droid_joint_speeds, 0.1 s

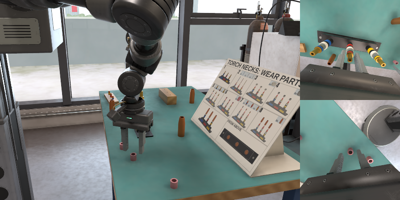R joints 82 46 -123 124 -59 -26 106, 352 -310 42, 1 0 -100, -83 56 -1, 42. L joints 105 -9 -127 104 -48 5 -161, 420 -7 140, 0 0 -100, -4 -100 0, 28. Torso joints 833. Base. Camera 240 -972 414, 23 92 -31, 97 -24 1

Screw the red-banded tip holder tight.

[0.00, 0.00, 0.00, 0.00, 0.00, 0.00, 0.00, 0.62, -0.02, 0.01, 0.02, 0.00, -0.03, -0.01, 0.16, 0.71, 0.000, 0.000, 0.000, 0.00]
